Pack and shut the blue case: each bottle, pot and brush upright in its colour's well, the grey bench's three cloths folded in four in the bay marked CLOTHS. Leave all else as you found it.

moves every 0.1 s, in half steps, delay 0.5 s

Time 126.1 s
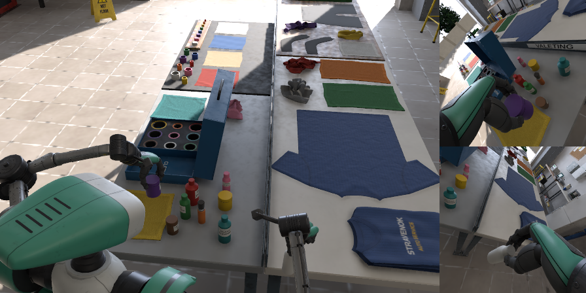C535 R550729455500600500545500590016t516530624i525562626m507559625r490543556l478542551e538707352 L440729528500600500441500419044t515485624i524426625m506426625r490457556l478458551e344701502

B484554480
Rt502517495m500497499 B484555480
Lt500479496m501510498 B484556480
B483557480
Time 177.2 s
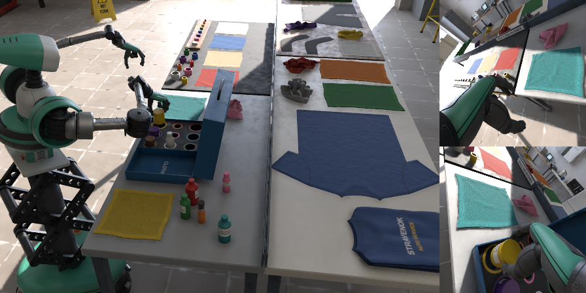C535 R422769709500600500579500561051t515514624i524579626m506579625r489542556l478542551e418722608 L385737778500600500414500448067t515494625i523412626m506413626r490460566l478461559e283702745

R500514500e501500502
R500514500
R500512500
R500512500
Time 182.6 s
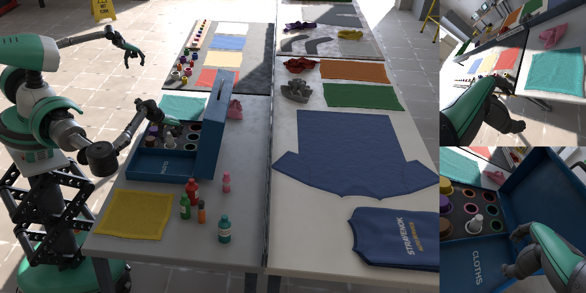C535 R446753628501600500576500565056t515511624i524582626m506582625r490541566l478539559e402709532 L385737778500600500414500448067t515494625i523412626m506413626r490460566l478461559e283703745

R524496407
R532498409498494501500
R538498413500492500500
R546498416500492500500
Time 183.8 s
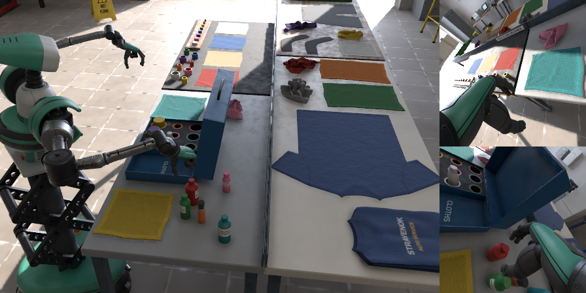C535 R466752570500600501568499574056t515511624i524582626m506582625r490541566l478539559e374705515 L385737778500600500414500448067t515494625i523412626m506413626r490460566l478461559e283703745

R521534470
R509534487
R502526495
R499514498
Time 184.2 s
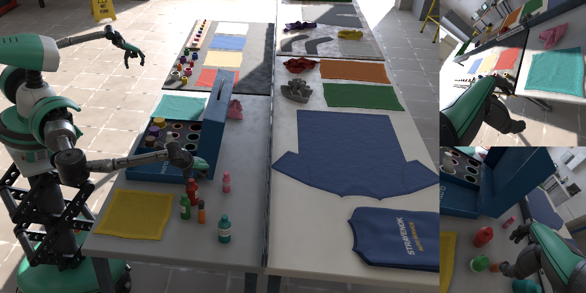C535 R478752553500600501562500578056t515511624i524582626m506582625r490541566l478539559e381706518 L385737778500600500414500448067t515494625i523412626m506413626r490460566l478461559e283703745

hold
hold
R500508500t500502500i500498500m500498500
R500520500t500505500
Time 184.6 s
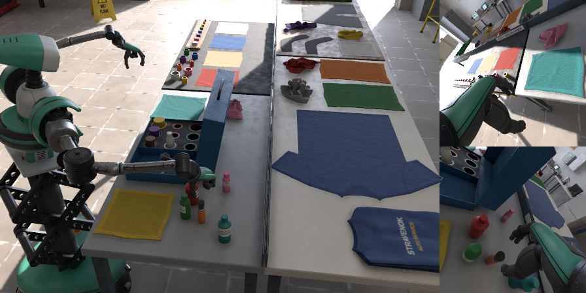C535 R482758548500600501560500580056t515511624i524582626m506582625r490541566l478539559e387707520 L385737778500600500414500448067t515494625i523412626m506413626r490460566l478461559e283703745

R499534498t500502500
R499544498
R501552497
R501552497
R502548499
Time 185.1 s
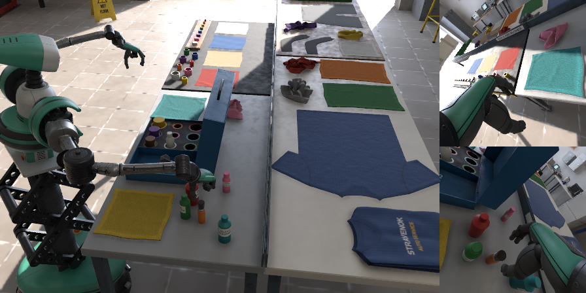C535 R482760547500600500561500580056t515511624i524582626m506582625r490541566l478539559e387707520 L385737778500600500414500448067t515494625i523412626m506413626r490460566l478461559e283703745

R500542500
R499536498
R499528498
R500522500
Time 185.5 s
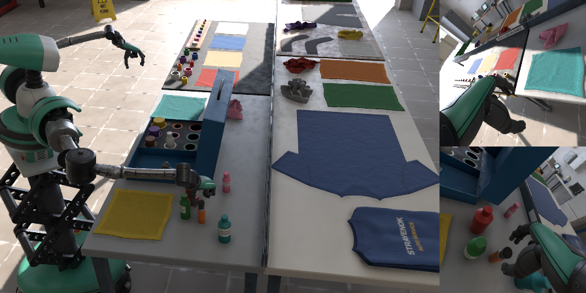C535 R482769547500600500561500580052t515514624i524581626m506580625r490541566l478539559e388708521 L385737778500600500414500448067t515494625i523412626m506413626r490460566l478461559e283703745

R500518500
R500512500
hold
hold
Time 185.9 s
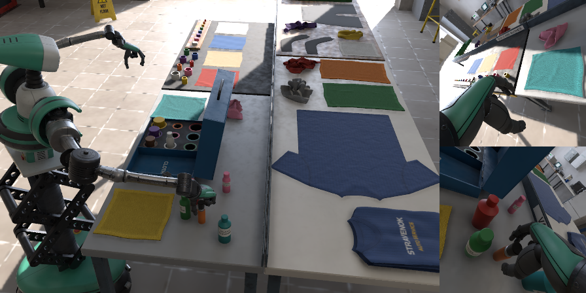C535 R483779547500600500560500580052t515514624i524581626m506580625r490541566l478539559e389709522 L385737778500600500414500448067t515494625i523412626m506413626r490460566l478461559e283703745

hold
Rt500504500i500495500m500495500
hold
Rt500504500i500495500m500495500
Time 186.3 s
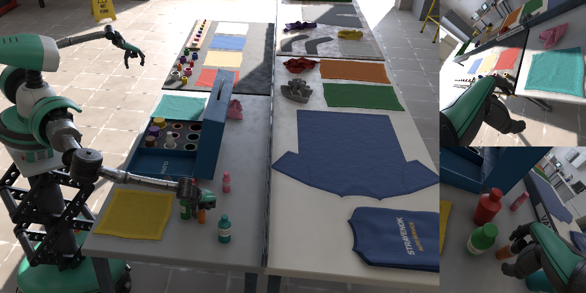C535 R483783547500600500560500580052t515514624i524581626m506580625r490541566l478539559e391709523 L385737778500600500414500448067t515494625i523412626m506413626r490460566l478461559e283703745

Rt500504500i500494500m500495500
Rt500504500i500494500m500495500
Rt500504500i500494500m500495500
Rt499504500i500494500m500495500
Rt499504500i500494500m500495500
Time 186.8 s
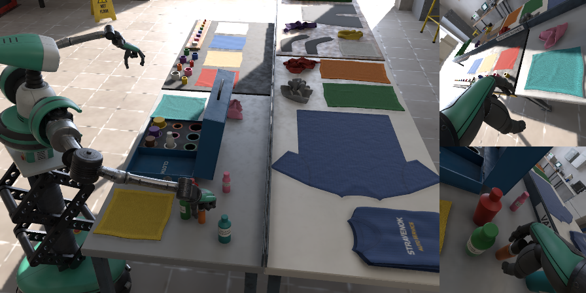C535 R483783547500600500560500580045t515517624i524576626m506576625r490541566l478539559e391709523 L385737778500600500414500448067t515494625i523412626m506413626r490460566l478461559e283703745

Rt500504500i500494500m500495500
Rt500505500i500494500m500495500
Rt500501500i500498500m500495500
Rm500495500
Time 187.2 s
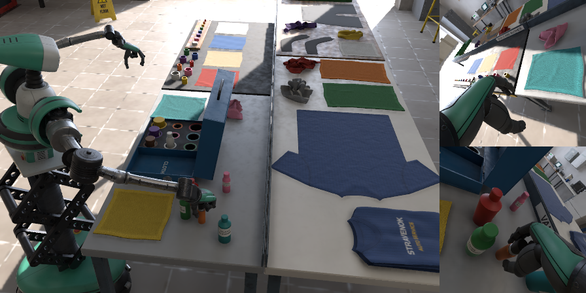C535 R483783547500600500560500580034t516521624i524570626m506570625r490541566l478539559e391709523 L385737778500600500414500448067t515494625i523412626m506413626r490460566l478461559e283703745

Rt500503499i500497499m500499499
Rt501509498i499494498m500498498r500500499
Rt501514497i499493498m500497498r500500497l501500497
Ri499493498m500495498
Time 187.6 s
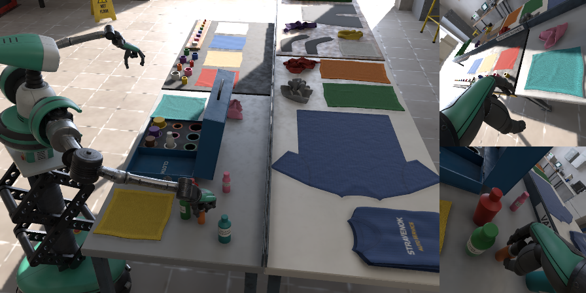C535 R483783547500600500560500580025t515524625i524564626m506564626r490541566l478539559e391709523 L385737778500600500414500448067t515494625i523412626m506413626r490460566l478461559e283703745

Rr500500497
Ri499492498r500500497l501501498
Rt502513497l501501498
Rr500500497l500500498
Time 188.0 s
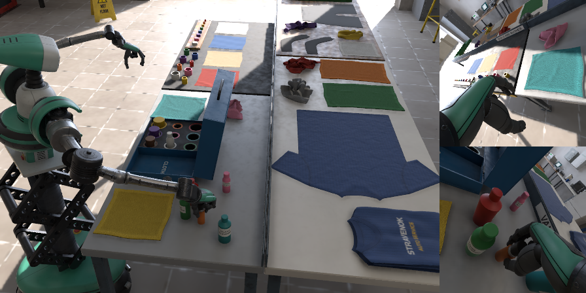C535 R483783547500600500560500580024t515524624i524563626m506563625r490541566l478539559e391709523 L385737778500600500414500448067t515494625i523412626m506413626r490460566l478461559e283703745

Rl500500498
R498494501t502514497r500501497l500500498
R498484501m500495498l500501498
R500474500t503514497r500501497l500501498
R499464498i498491497r500501498
R500452500t503515496m499494498l500501499
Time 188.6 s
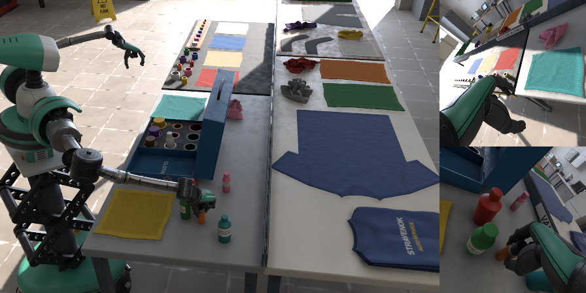C535 R483783547500600500560500580023t514525624i525563626m506562625r490540561l479540555e391709523 L385737778500600500414500448067t515494625i523412626m506413626r490460566l478461559e283703745

R500438500r500501499l500501499
R500424500r500501499e488500493
R500412500t502516496
R496408506i498490497
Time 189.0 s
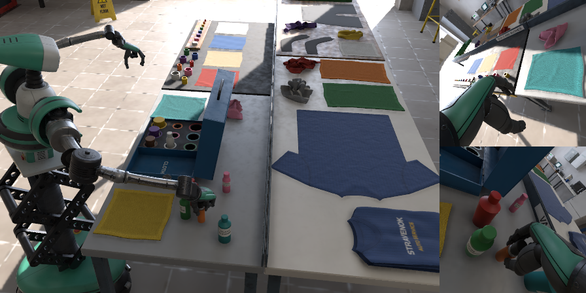C535 R483780547500600500560500580022t514525624i525563626m507563625r490541558l478541552e390709522 L385737778500600500414500448067t515494625i523412626m506413626r490460566l478461559e283703745

R487410515
R476426533500502500500
R462450556500504500500
R452474571500508500500
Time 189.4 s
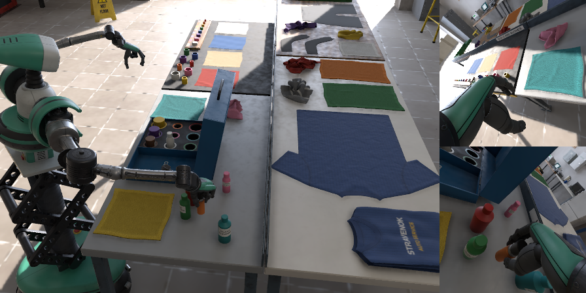C535 R483767547500600500561500580022t515526624i524563626m506562625r490542556l478542551e387708521 L385737778500600500414500448067t515494625i523412626m506413626r490460566l478461559e283703745

R448490578500508500500
R446498579501508502500e473496489
R446500579501508502500e478500491 Le500494500
R449500579501508502500e483500492
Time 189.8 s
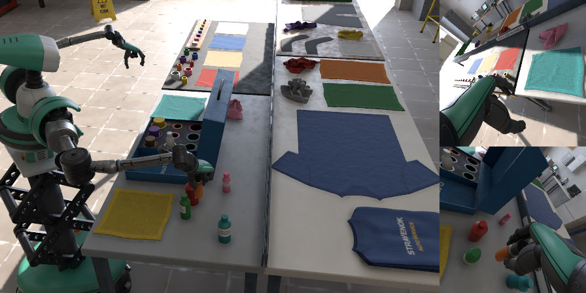C535 R480749550500600500561500579022t515526624i524563626m506562625r490543556l478542551e384707519 L385737778500600500414500448067t515494625i523412626m506413626r490460566l478461559e283703745

R452500580500508500500
R454502584500508500500
R459502586500506500500
R469502588501506502500
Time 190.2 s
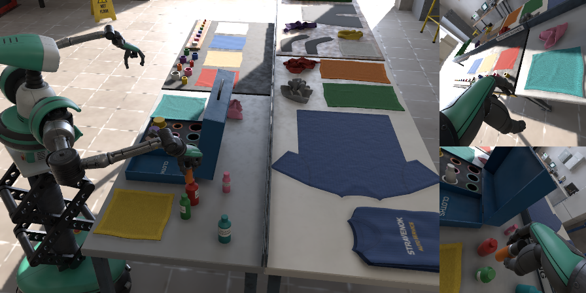C535 R469746566501600500566500575022t515526624i524563626m506562625r490543556l478542551e377705516 L385737778500600500414500448067t515494625i523412626m506413626r490460566l478461559e283703745

R476502589
R479502592501504502500
R479502592502504499500
R479502592502506499500
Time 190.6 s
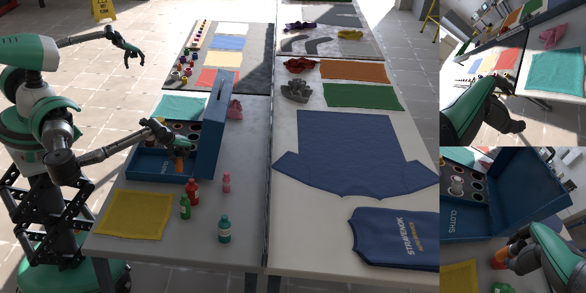C535 R459746584501600499570500571022t515526624i524563626m506562625r490543556l478542551e375704515 L385737778500600500414500448067t515494625i523412626m506413626r490460566l478461559e283702745

R479502592
R479504592500504500500
R479502592500504500500
R480502594500504500500
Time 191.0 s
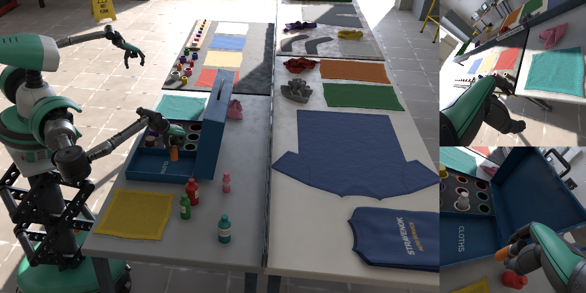C535 R453746603500600500573500569022t515526624i524563626m506562625r490543556l478542551e384704519 L385737778500600500414500448067t515494625i523412626m506413626r490460566l478461559e283702745

R481502591500504500500
R481502591499506498500e557514575
R479502592
R485500594502504499500
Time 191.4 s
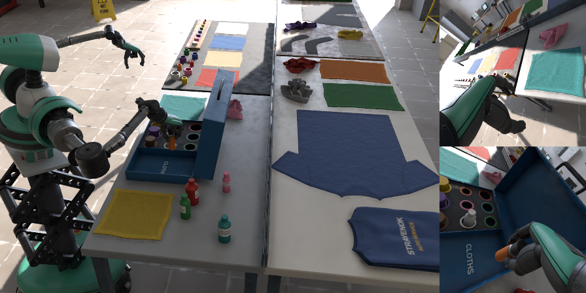C535 R449747623500600500575500566022t515526624i524563626m506562625r490543556l478542551e397707528 L385737778500600500414500448067t515494625i523412626m506413626r490460566l478461559e283702745

R487500595502504499500
R493502592
R500500593
R504500593
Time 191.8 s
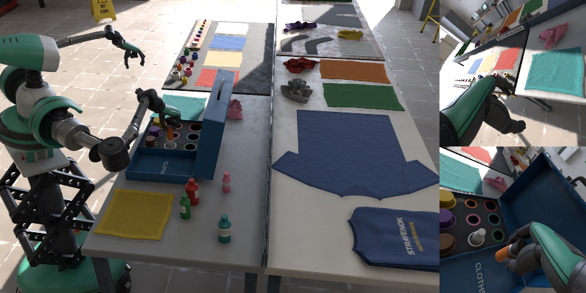C535 R444748646500600500577500563022t515526624i524563626m506562625r490543556l478542551e414712548 L385737778500600500414500448067t515494625i523412626m506413626r490460566l478461559e283702745

R507500594
R511500592502500499500
R511500592e499494591
R511504592t501516496
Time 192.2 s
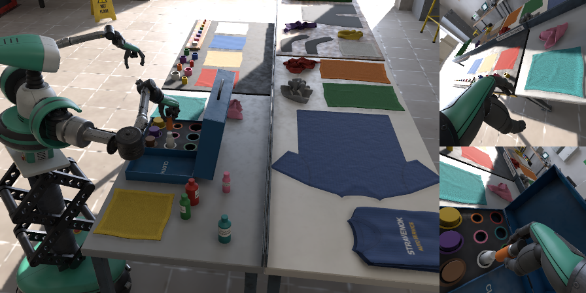C535 R442748664500600500579500562022t515526624i524563626m506562625r490543556l478542551e420714563 L385737778500600500414500448067t515494625i523412626m506413626r490460566l478461559e283702745

R510510591504500500500
R508532574
R507556548
R506568522
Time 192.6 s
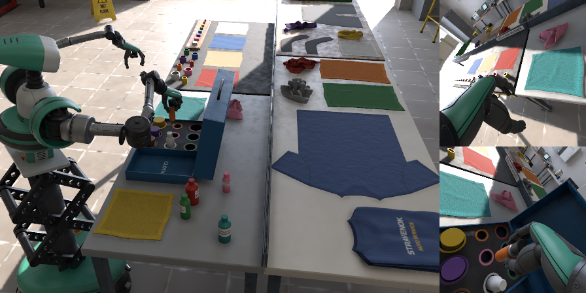C535 R443748684500600500579500562022t515526624i524563626m506562625r490543556l478542551e423715583 L385737778500600500414500448067t515494625i523412626m506413626r490460566l478461559e283702745

R504564503
R501548497
R499534498e499508498
R499520498
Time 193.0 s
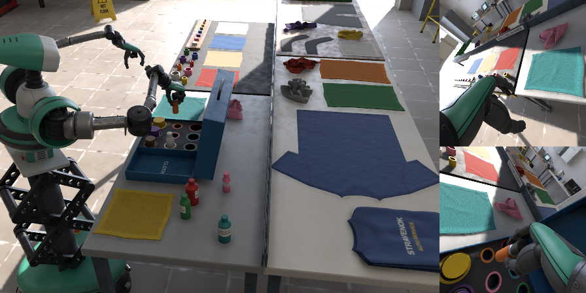C535 R445751703500600501579500562022t514526624i524563626m506562625r490543556l478542551e421715601 L385737778500600500414500448067t515494625i523412626m506413626r490460566l478461559e283702745

hold
L500500500
R502498499
hold
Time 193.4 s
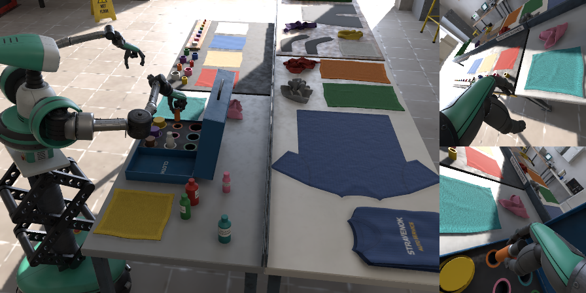C535 R446764706500600502579499562022t514526624i524563626m506562625r490543556l478542551e420721603 L385737778500600500414500448067t515494625i523412626m506413626r490460566l478461559e283702745

R500504500
R498512501
R498516501501500497500
R498516501
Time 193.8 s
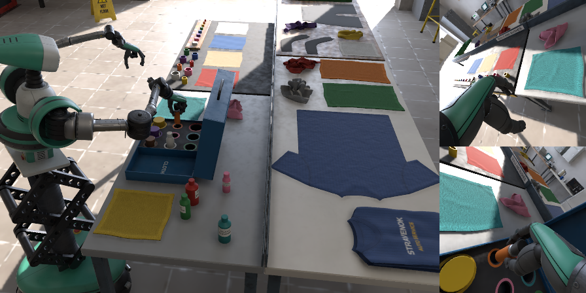C535 R446767706500600502579499562022t514526624i524563626m506562625r490543556l478542551e420721603 L385737778500600500414500448067t515494625i523412626m506413626r490460566l478461559e283702745

R497516499
R497516499
R499514498
R500514500
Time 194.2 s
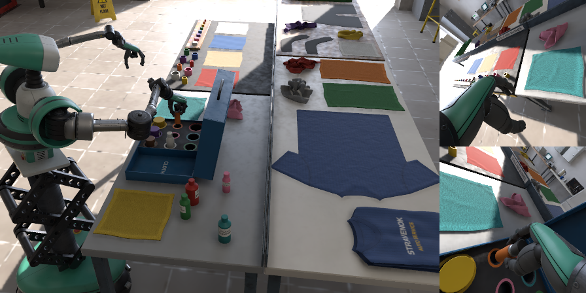C535 R446768706500600502579499562022t514526624i524563626m506562625r490543556l478542551e420722603 L385737778500600500414500448067t515494625i523412626m506413626r490460566l478461559e283702745

R500514500
R500514500
R500514500
R497514499
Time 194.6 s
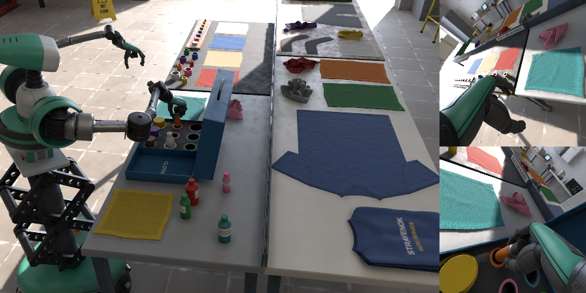C535 R446772706501600502579498562022t514526624i524563626m506562625r490543556l478542551e419723603 L385737778500600500414500448067t515494625i523412626m506413626r490460566l478461559e283702745

R497514499t503516496
R500514500
R500514500
R500514500
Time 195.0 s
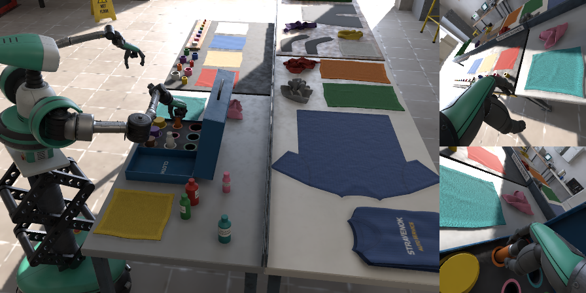C535 R446775706501600502579498562022t514526624i524563626m506562625r490543556l478542551e419725603 L385737778500600500414500448067t515494625i523412626m506413626r490460566l478461559e283702745

R500510500
hold
hold
Rt502512498i498492498m500496499
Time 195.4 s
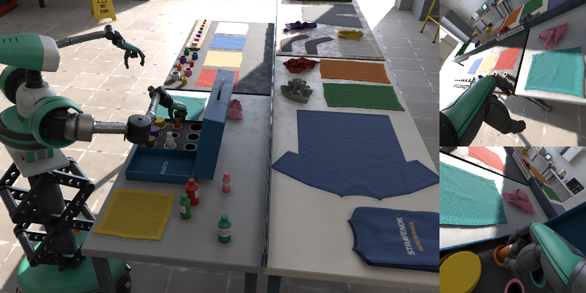C535 R446779706501600502579498562022t514526624i524563626m506562625r490543556l478542551e419726603 L385737778500600500414500448067t515494625i523412626m506413626r490460566l478461559e283702745

R500498500t501504499i499497499m500499499
Rt500499500i500501500m500501500
Rt500499500m500501500
Rt500499500i500502500m500502500
Rt500498500i500502500m500503500
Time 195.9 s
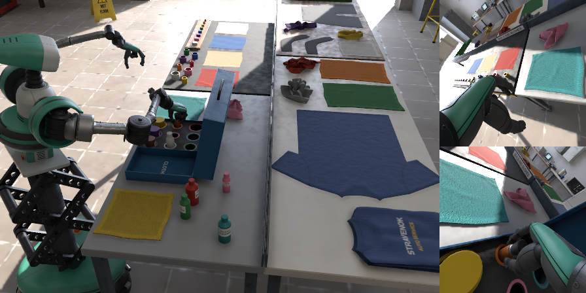C535 R446781706501600502579498562022t514526624i524563626m506562625r490543556l478542551e418727603 L385737778500600500414500448067t515494625i523412626m506413626r490460566l478461559e283702745

Rt500495500i500507500m500508500r500499501l500499501
Rt500490500i500512500m500512500r500497503
Rt501493500r500498506l501498505
Rt501497500i500506499l501499503
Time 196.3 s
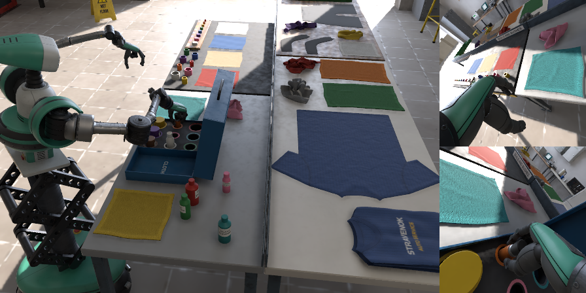C535 R446781706501600502579498562025t514524624i524565626m506564625r490543556l478542551e418727603 L385737778500600500414500448067t515494625i523412626m506413626r490460566l478461559e283702745

Rl501499506
Rr500500502
R499498498t500499500i500502500m501502500r500500502l500499504
R499490498t500497500i500503500m501504500r500500502
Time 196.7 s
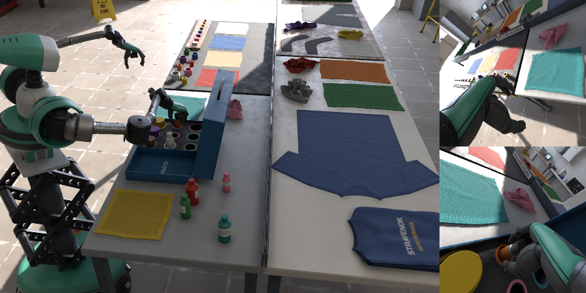C535 R446781706501600502579498562042t514517625i524574626m506573625r490540558l478541552e418727603 L385737778500600500414500448067t515494625i523412626m506413626r490460566l478461559e283702745

R500478500r500500502
R500464500m500502500r500500502
R500454500e506476499
R499440498e508470498
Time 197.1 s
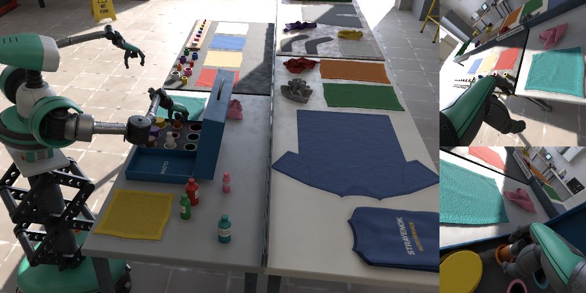C535 R446781706501600502579498562046t515516625i524577625m506577625r490540563l479540558e418727603 L385737778500600500414500448067t515494625i523412626m506413626r490460566l478461559e283702745

R500428496e508468494
R500422480e509468482
R499424461500502500500
R499444436
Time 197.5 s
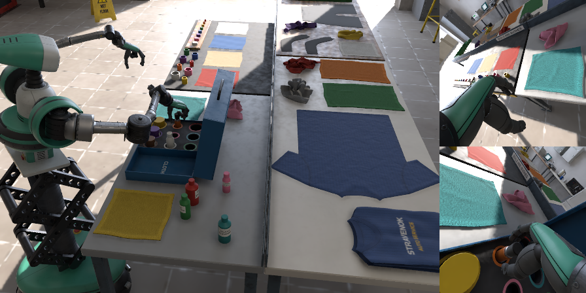C535 R446775706501600502579498562052t515513625i524580625m507580625r490540565l478539559e419726603 L385737778500600500414500448067t515494625i523412626m506413626r490460566l478461559e283702745

R499472419498502501500
R499488410
R500498407497504504500
R500500407
